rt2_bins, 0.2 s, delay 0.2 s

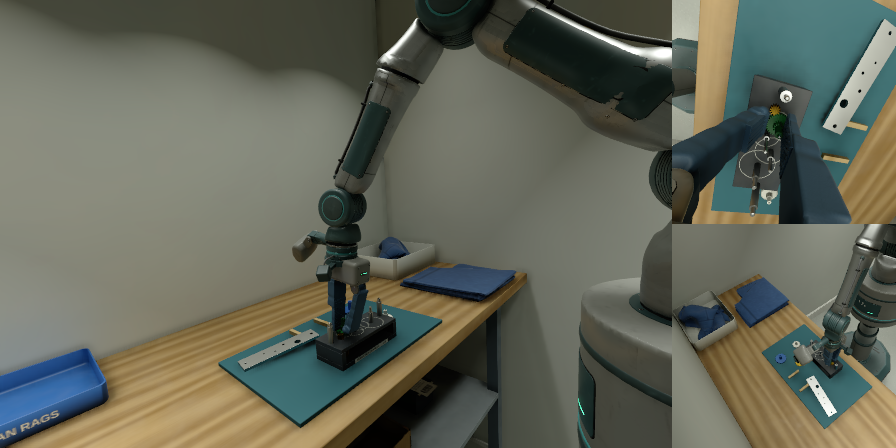R 577 67 75, 10 3 -99, 98 -16 9, 20. Base. Camera 178 582 370, 60 -79 -13, -80 -59 -8

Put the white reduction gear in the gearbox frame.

0 129 115 150 127 127 127 197 128 128 128
